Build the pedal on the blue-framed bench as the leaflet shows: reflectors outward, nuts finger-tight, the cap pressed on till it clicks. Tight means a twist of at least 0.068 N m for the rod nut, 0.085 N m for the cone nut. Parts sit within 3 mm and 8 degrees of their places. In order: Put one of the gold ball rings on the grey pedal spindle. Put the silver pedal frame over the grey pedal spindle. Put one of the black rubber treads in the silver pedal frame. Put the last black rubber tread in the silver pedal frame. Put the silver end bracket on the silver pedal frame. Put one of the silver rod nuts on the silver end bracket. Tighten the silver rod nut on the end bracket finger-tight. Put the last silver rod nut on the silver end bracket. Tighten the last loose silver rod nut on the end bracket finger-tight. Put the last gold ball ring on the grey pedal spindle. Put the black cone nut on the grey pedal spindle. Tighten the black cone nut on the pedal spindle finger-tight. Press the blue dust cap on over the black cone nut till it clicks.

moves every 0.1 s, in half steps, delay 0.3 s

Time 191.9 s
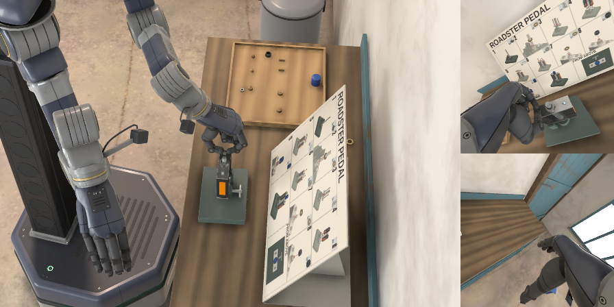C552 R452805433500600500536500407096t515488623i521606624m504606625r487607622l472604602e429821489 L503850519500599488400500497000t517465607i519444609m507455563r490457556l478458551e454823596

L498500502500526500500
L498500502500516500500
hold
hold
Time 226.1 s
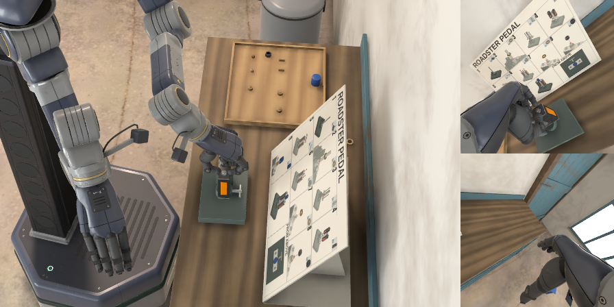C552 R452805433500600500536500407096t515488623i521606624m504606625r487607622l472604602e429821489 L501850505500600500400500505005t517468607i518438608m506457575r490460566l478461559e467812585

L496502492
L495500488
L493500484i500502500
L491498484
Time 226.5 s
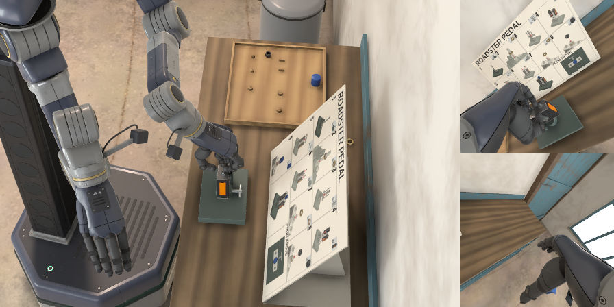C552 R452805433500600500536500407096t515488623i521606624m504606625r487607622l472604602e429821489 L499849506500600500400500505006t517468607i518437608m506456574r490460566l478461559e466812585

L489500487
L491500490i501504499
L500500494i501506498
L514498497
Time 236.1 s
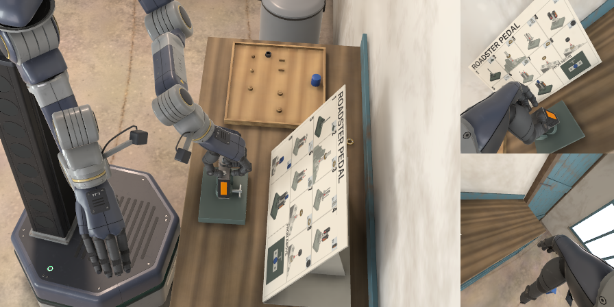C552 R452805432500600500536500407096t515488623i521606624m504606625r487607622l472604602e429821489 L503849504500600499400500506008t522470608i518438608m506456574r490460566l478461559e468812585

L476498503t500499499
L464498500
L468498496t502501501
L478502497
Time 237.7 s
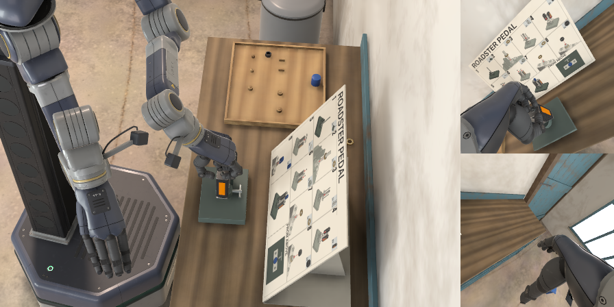C552 R452805432500600500536500407096t515488623i521606624m504606625r487607622l472604602e429821489 L499850501500600500400500505005t517468606i518439607m506457574r490460566l478461559e467810581

L503498512
L501500516
L503500520
L505500524t496498499
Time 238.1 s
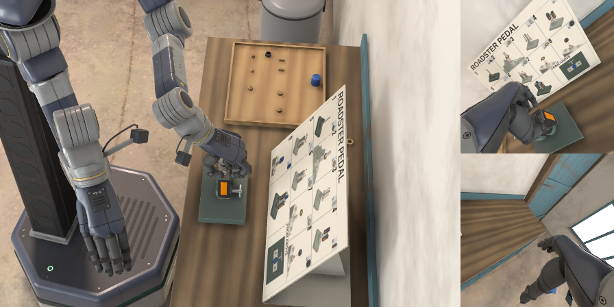C552 R452805433500600500536500407096t515488623i521606624m504606625r487607622l472604602e429821489 L504850502500600500400500505006t519469607i518439608m506457574r490460566l478461559e468810582

L509500524
L509502524t493497498
L503502524t492496497
L497502524t491495496
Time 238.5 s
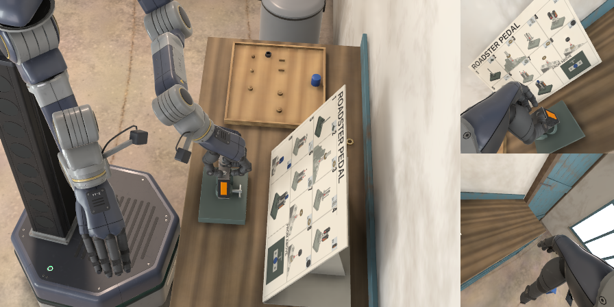C552 R452805432500600500536500407096t515488623i521606624m504606625r487607622l472604602e429821489 L504849504500600499400500506008t523470608i518439608m506457574r490460566l478461559e468811585

L481500511t495495497
L466498500t499499500
L468500494
L477504491t502501501
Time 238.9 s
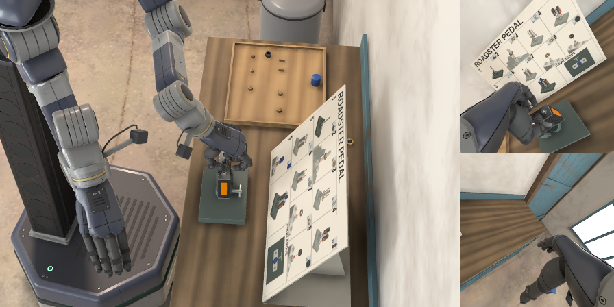C552 R453805433500600500536500407096t515488623i521606624m504606625r487607622l472604602e429821489 L504850508500600499400500505004t516467605i518439608m506457574r490460566l478461559e467813587

L489504491t503501501m500500502
L498502492
L497500488
L495500482t500501500i500499501m500500499
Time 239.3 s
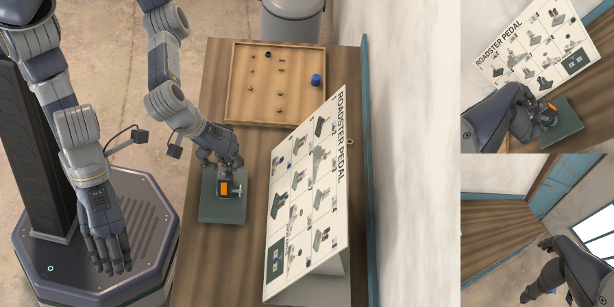C552 R452805433500600500536500407096t515488623i521606624m504606625r487607622l472604602e429821489 L499849506500600500400500505004t516467606i518439607m506457574r490460566l478461559e466813585

L491500478m500500499
L491500474
L497502474
L505502480
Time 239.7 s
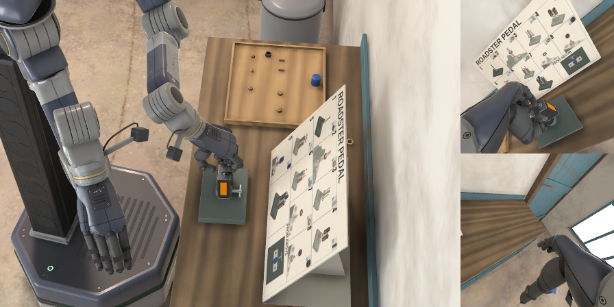C552 R452805434500600500536500407096t515488623i521606624m504606625r487607622l472604602e429821489 L499849506500600501400500504005t518467606i518439607m506457575r490460566l478461559e466812583

L512504493m500500501
L518504503
L516502501i499496503m499499502
hold
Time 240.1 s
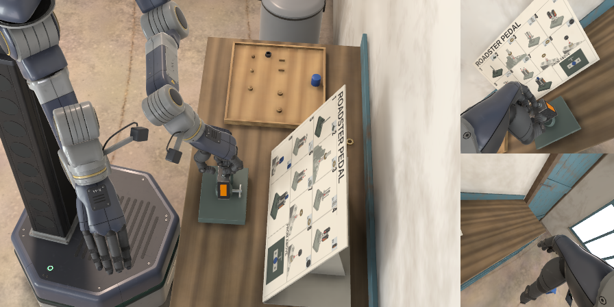C552 R452805434500600500536500407096t515488623i521606624m504606625r487607622l472604602e429821489 L499849504500600500400500504005t518468606i518439607m507457573r490460566l478461559e466811582

Li500499500
Li500501499
Li500501499
L498498504
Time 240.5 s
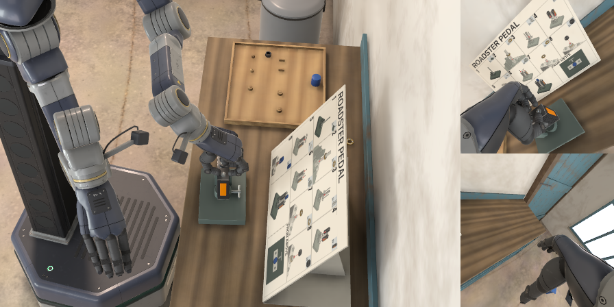C552 R453806432500600501536501407096t515488623i521606624m504606625r487607622l472604602e429821489 L502850504500600500400500505006t518468606i518438609m506456575r490460566l478461559e467811583

L500498504
hold
L498498504
hold
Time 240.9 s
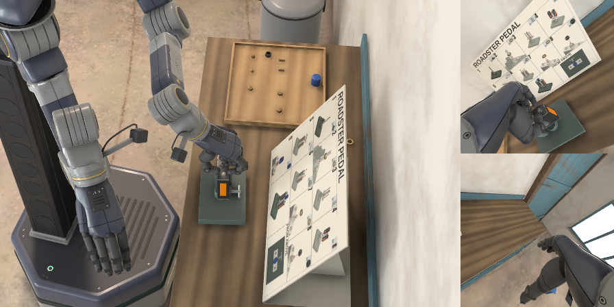C552 R452805433500600500536500407096t515488623i521606624m504606625r487607622l472604602e429821489 L502850504500600500400500505006t517468606i518438608m506456575r490460566l478461559e467812584

hold
hold
L503500488500496500500
L509500477500492500500
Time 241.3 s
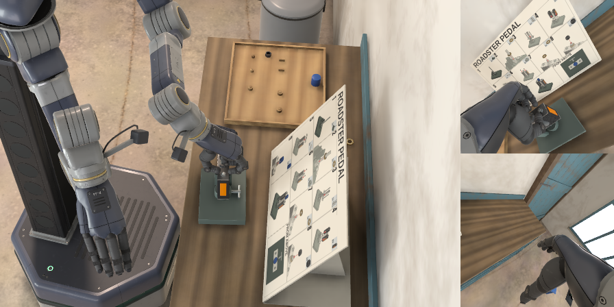C552 R452805433500600500536500407096t515488623i521606624m504606625r487607622l472604602e429821489 L502850505500600500400500505006t517468606i518438608m506456575r490460566l478461559e467812584

L509498487500494500500
L508498504
L505498514
L501500518t499498499
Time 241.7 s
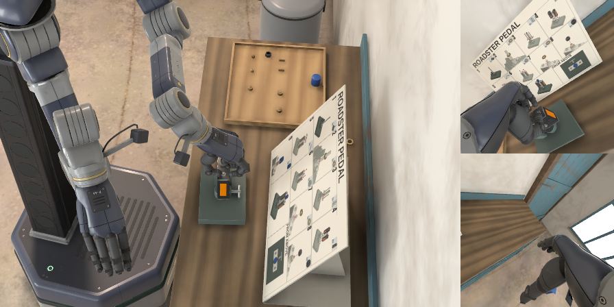C552 R452805433500600500536500407096t515488623i521606624m504606625r487607622l472604602e429821489 L503850502500600500400500502007t517469607i518438608m506456575r490460566l478461559e467809580

L503500520
L505500524
L507500524t495496498
L507502526t493495498
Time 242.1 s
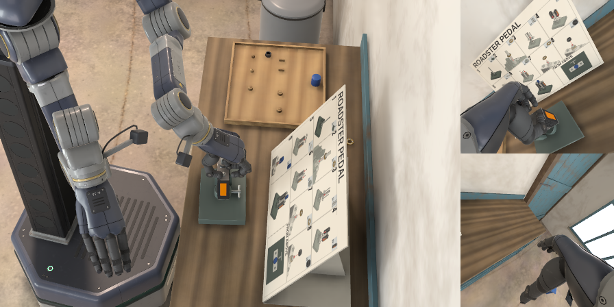C552 R452805433500600500536500407096t515488623i521606624m504606625r487607622l472604602e429821489 L503850502500600500400500502007t520470607i518438608m506456575r490460566l478461559e467810581

L503502524t492495497e507502512
L495502520500498500500t492493496
L478498507t498496498
L466498498t500500501
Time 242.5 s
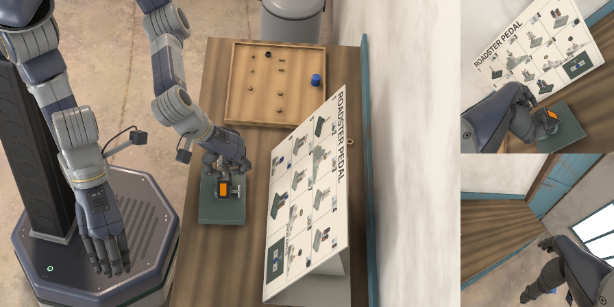C552 R452805432500600500536500407096t515488623i521606624m504606625r487607622l472604602e429821489 L503850505500600500400500501009t519471608i518438608m506456575r490460566l478461559e468811584

L469500492t501502501
L477504491t502502501m501502500
L492502492
L498500492
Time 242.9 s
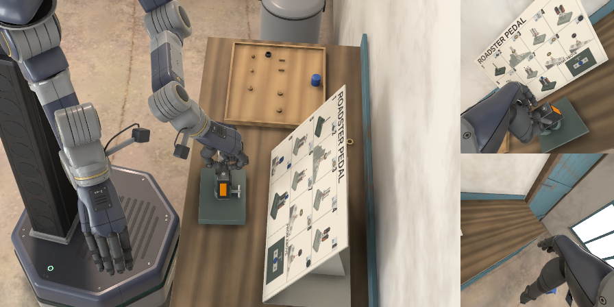C552 R453805433500600500536500407096t515488623i521606624m504606625r487607622l472604602e429821489 L501849507500600499400500500004t515465605i518438608m506455574r490460566l478461559e467812585

L497500488t501501500
L493498484
L491498486i500503498
L489498489i501504498
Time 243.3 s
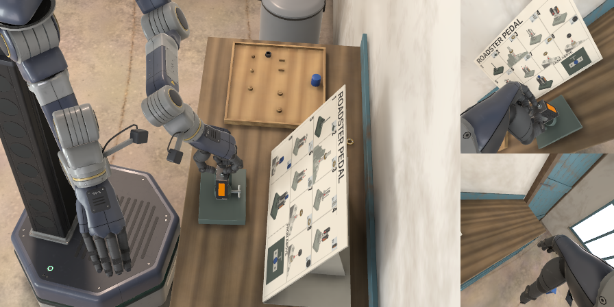C552 R452805433500600500536500407096t515488623i521606624m504606625r487607622l472604602e429821489 L499850504500600500400500500006t517467606i517436609m507457574r490460566l478461559e466811582

L496498492i501506497
L506498496
L522498503i501502499
L532500506i500499501
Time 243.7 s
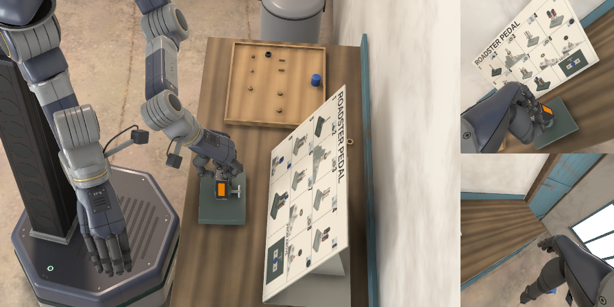C552 R452805433500600500536500407096t515488623i521606624m504606625r487607622l472604602e429821489 L498850501500600500400500500007t518468606i517434609m507457574r490460566l478461559e466809580

L527500509
L511498511i499499501
L501498516
L499500518t498500500
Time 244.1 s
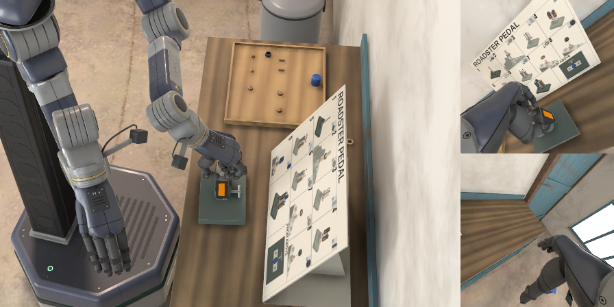C552 R452805433500600500536500407096t515488623i521606624m504606625r487607622l472604602e429821489 L502850501500600500400500501005t518468606i519440607m507457574r490460566l478461559e467808580

L499500520
L501500524t494500500
L505500526
L506502528
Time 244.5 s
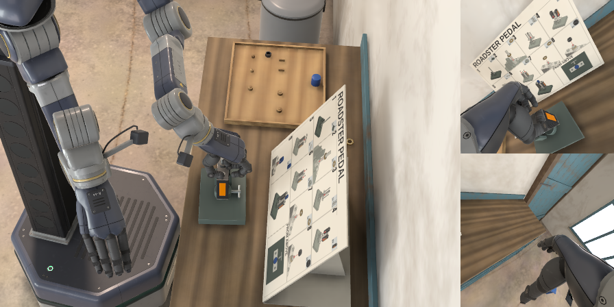C552 R452805432500600500536500407096t515488623i521606624m504606625r487607622l472604602e429821489 L504850502500600499400500501005t522468606i518439608m507457574r490460566l478461559e467810582

L499502526
L491504523t490500499
L487504511t489500499
L484504499t487501500
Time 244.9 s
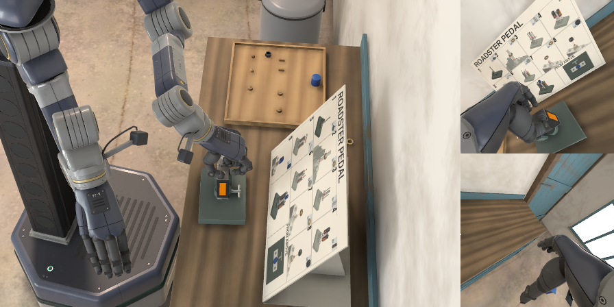C552 R452806432500600500536500407096t515488623i521606624m504606625r487607622l472604602e429821489 L504849504500600499400500501005t525468607i518439608m507457574r490460566l478461559e468811583

L488502501t486502500
L492500508t485503500
Lt493501500
Lt502501501
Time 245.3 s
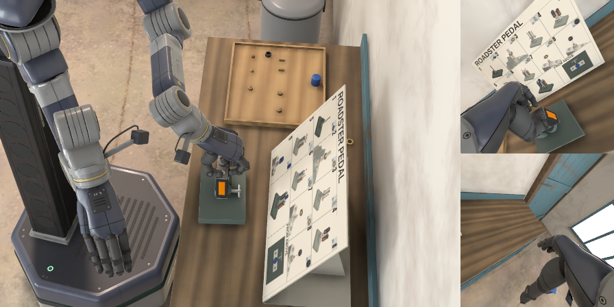C552 R453805433500600500536500407096t515488623i521606624m504606625r487607622l472604602e429821489 L502849503500600500400500500003t518466606i518439608m507457574r490460566l478461559e467810582

Lt507500501
Lt508500501
L498498500t505500500
L498498498
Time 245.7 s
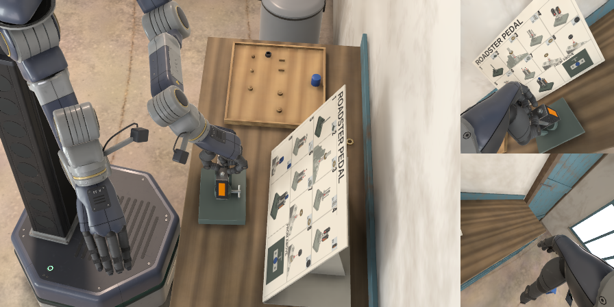C552 R452805433500600500536500407096t515488623i521606624m504606625r487607622l472604602e429821489 L501850504500600500400500501005t511468606i518439608m507457574r490460566l478461559e467810582

L498498498
hold
hold
L500502506486530503500
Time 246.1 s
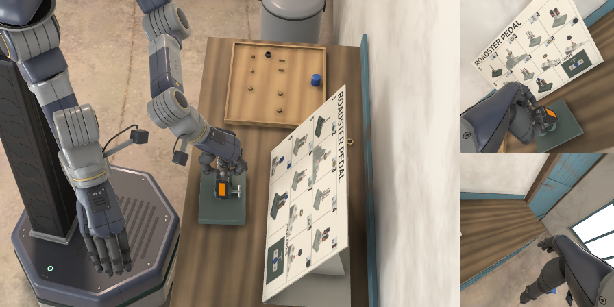C552 R452805433500600500536500407096t515488623i521606624m504606625r487607622l472604602e429821489 L501850503500600500400500501005t518468607i518439608m507457574r490460566l478461559e467810581

L500502508476556503500
L499498510482540501500
L496496506492514500500
hold
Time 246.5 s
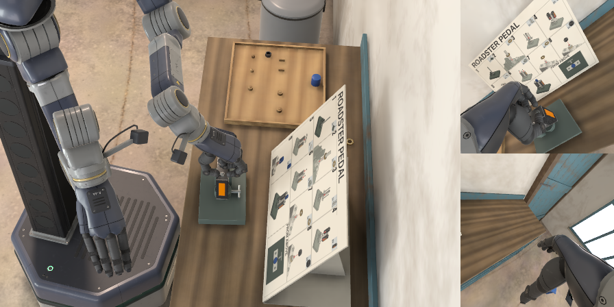C552 R452805432500600500536500407096t515488623i521606624m504606625r487607622l472604602e429821489 L501850503499600496401499510005t518468607i518439608m507457574r490460566l478461559e467813586

hold
hold
hold
L500498506
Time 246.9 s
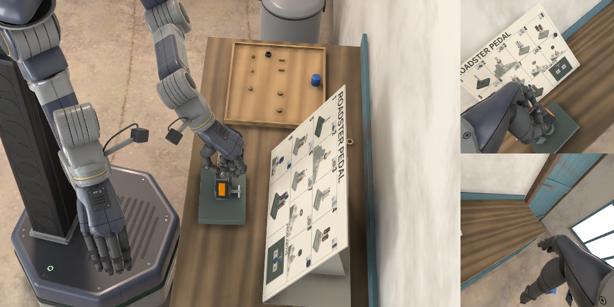C552 R452805433500600500536500407096t515488623i521606624m504606625r487607622l472604602e429821489 L501850503497599488404500528005t518468607i518439608m507457574r490460566l478461559e466817594

L500500508
L498500506
hold
L498498502
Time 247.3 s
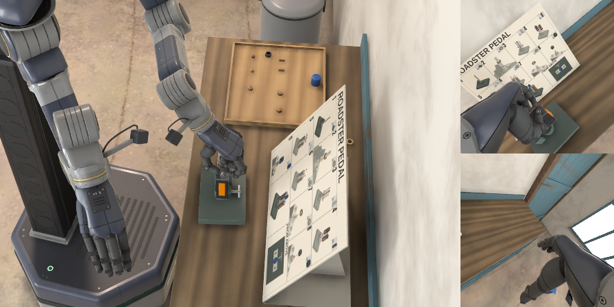C552 R452805433500600500536500407096t515488623i521606624m504606625r487607622l472604602e429821489 L501850504497599488404500528005t518468607i518439608m507457574r490460566l478461559e466817594

hold
Lt500495500i501505500
hold
Li501505500
Lt500498500i500505500
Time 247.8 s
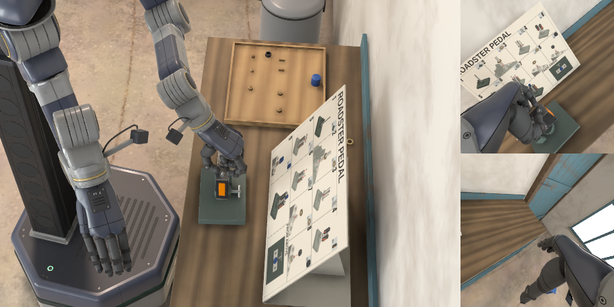C552 R452805433500600500536500407096t515488623i521606624m504606625r487607622l472604602e429821489 L501850504497599488404500528005t518468607i518439608m507457574r490460566l478461559e466817594

Lt500501500i500505500
Lt501498497i501505497m499499499r500500499
Lt502488492i503511492m500500497r500500497l501500498
Lt502480486i504517486m500500497
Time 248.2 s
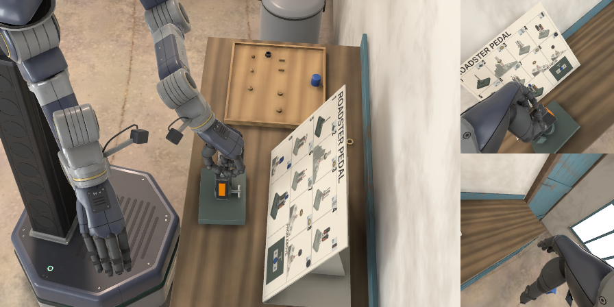C552 R452805433500600500536500407096t515488623i521606624m504606625r487607622l472604602e429821489 L501850504497599488404500528000t517465607i519445609m507457574r490460566l478461559e466817594

Lt503478485i505518485m500500497r500500497l501499497
Lt503477485i505521485m500500497r500500497
Lm500500497l501500498
Li505521484m500500497r500500497l500500498
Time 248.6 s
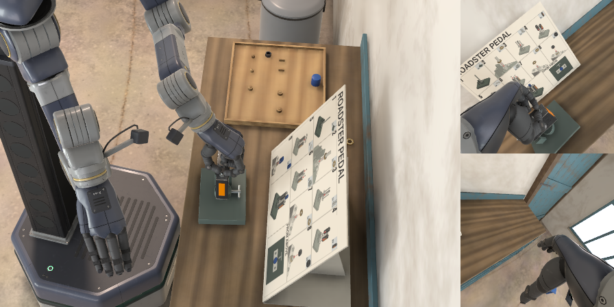C552 R452805433500600500536500407096t515488623i521606624m504606625r487607622l472604602e429821489 L501850504497599488404500528000t518465606i519445608m507457572r491460564l479461558e466817594

Lt503477484m500500497l500500498
Lm500500497r499500497l500500498
hold
Lm500500497r500499498l500499498
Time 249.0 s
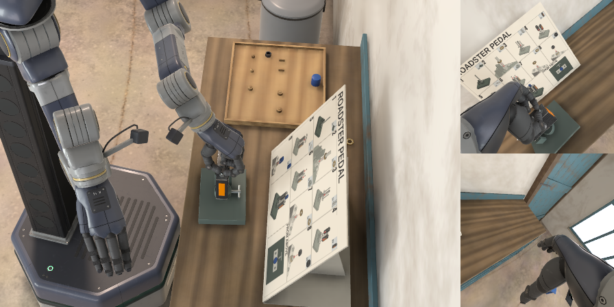C552 R452805433500600500536500407096t515488623i521606624m504606625r487607622l472604602e429821489 L501850504497599488404500528000t518465607i519445609m507457568r491460560l479460555e466817594

hold
hold
Lm500499499r499499499l500499499
hold
hold
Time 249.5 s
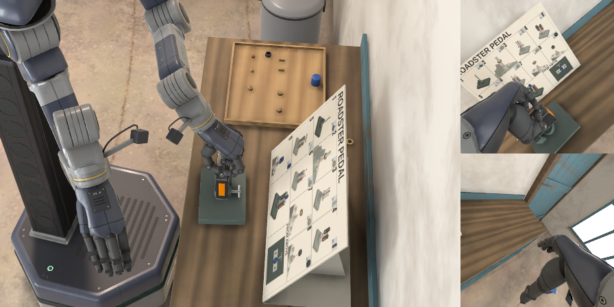C552 R452805433500600500536500407096t515488623i521606624m504606625r487607622l472604602e429821489 L501850504497599488404500528000t518465607i519445609m507457564r490459557l479459552e466817594

Li505521483m500499500r500498499
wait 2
L498500502500502500500
L498500502500512500500
L498500502500522500500
L498500502500526500500e511502517
L498500502500526500500
L498500502500526500500
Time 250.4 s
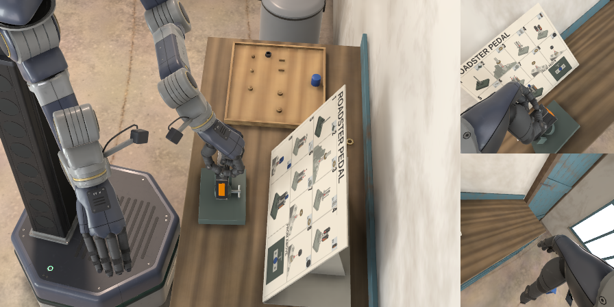C552 R452805433500600500536500407096t515488623i521606624m504606625r487607622l472604602e429821489 L501850504496599488405500532000t518465607i519445609m507455563r490457556l478458551e467817595

L498500502500528500500
L498500502500528500500
L498500502500528500500
L496500502498528500500
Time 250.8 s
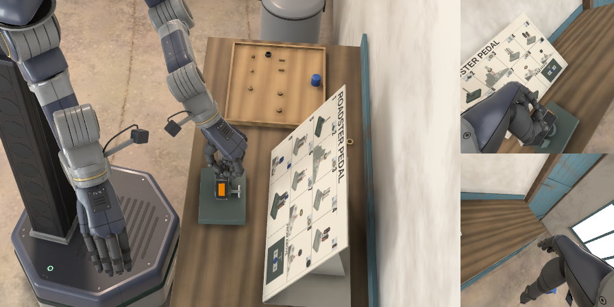C552 R452805433500600500536500407096t515488623i521606624m504606625r487607622l472604602e429821489 L502850504494599489413500550000t519464607i519445609m507455563r490457556l478458551e468818598

L496500502498524500500
L496500502500516500500
hold
hold
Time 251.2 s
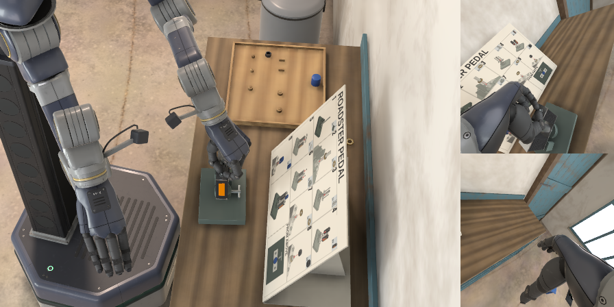C552 R452805433500600500536500407096t515488623i521606624m504606625r487607622l472604602e429821489 L502850503491599491427500568000t519464607i519445609m507455563r490457556l478458551e470818601

Lt500483490i503516489
Lt500495497i501505497
Lt500501500i500499500
Lt500503500i499498500
Lt500504500i499497500
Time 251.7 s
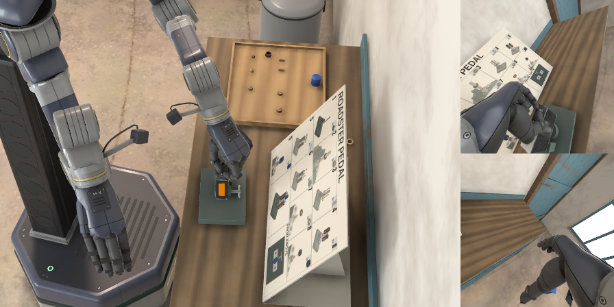C552 R452805433500600500536500407096t515488623i521606624m504606625r487607622l472604602e429821489 L502850503491599491430500571000t519464607i519445609m507455563r490457556l478458551e470818602

Lt500505500i499495500
Lt499502500i499494499m500501505r500500503l500500503
Lm500502507r500501504l501502505
Li500499500m500502508r500502507l500501503
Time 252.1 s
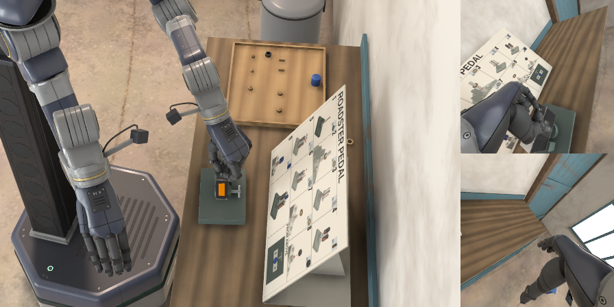C552 R452805433500600500536500407096t515488623i521606624m504606625r487607622l472604602e429821489 L501850504491599491430500572004t519467607i518442609m507455563r490457556l478458551e470818602

Li500501500m500500506r500501504l501502505
Li500501500r500500503
Lt499499499r500500502
L498496504500494500500m500500502r500500502l500500502
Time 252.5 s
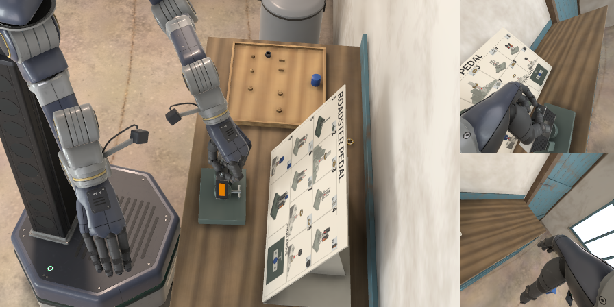C552 R452805433500600500536500407096t515488623i521606624m504606625r487607622l472604602e429821489 L501850503491599491430500572006t518469607i518437608m507457570r490458560l478460555e470818602

L498498504500472500500l500500501
L498500502500452500500r500501501
L498498502500446498500r500501501
L498498504500450498500
